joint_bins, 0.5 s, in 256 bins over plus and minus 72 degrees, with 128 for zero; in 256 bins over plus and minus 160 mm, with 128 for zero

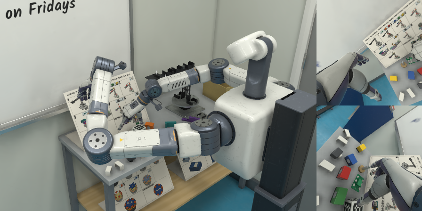R joints 89 8 -103 70 89 -38 -17, 632 105 118, 25 -6 -97, 23 97 0, 72, tips 15 -12 123, 15 105 124, 6 43 75, -10 40 66, -21 39 59. L joints 80 55 -53 100 65 -90 36, 599 309 332, 0 0 -100, -100 0 0, 96, tips 15 12 123, 21 -106 124, 4 -106 125, -13 -107 122, -28 -104 102. Torso joints 631. Base. Camera -548 979 1039, 65 -58 -48, -66 -75 1

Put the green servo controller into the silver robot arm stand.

115 116 138 94 139 125 95 109 128 143 129 128 106 129 128 128 128 128 128 128 128 128 128 128 128 128 128 128 128 128 255 128 128 128 128 128 128 128 128 128 128 128 128 128 128 128 128 128 128 128
